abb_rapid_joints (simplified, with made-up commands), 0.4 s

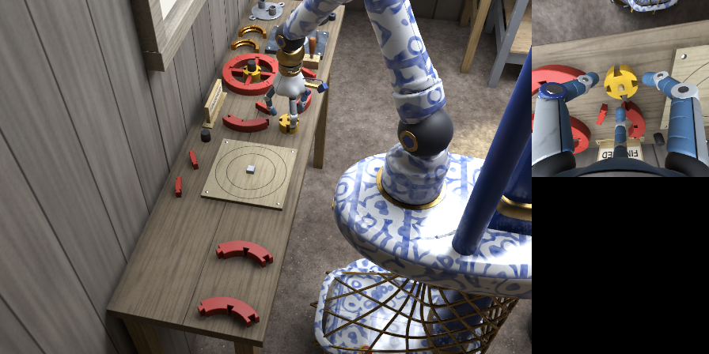R joints 38 28 4 117 -3 35 -85, 397 -225 50, 0 1 -100, 59 80 1, 70, tips 0 -43 147, 37 22 147, -37 22 147. Torso joints 524. Base. Camera 173 880 1047, 17 -65 -74, -97 -24 -2
MoveAbsJ [37.7,27.9,4.4,116.9,-2.8,35.5,-85.0], v10, fine, tool0;
g_MoveTo 69.8;
Set_thumb [0.0,-42.8,146.7];
Set_index [37.1,21.6,146.8];
Set_middle [-37.1,21.7,146.8];
Set_torso [523.7];
Set_base [0.0,0.0,0.0];

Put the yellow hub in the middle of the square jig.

MoveAbsJ [37.4,31.3,4.1,117.5,-3.3,31.6,-84.6], v80, fine, tool0;
g_MoveTo 70.1;
Set_thumb [0.0,-42.6,146.6];
Set_index [37.4,21.9,146.9];
Set_middle [-37.4,21.9,146.9];
Set_base [0.0,0.1,0.0];
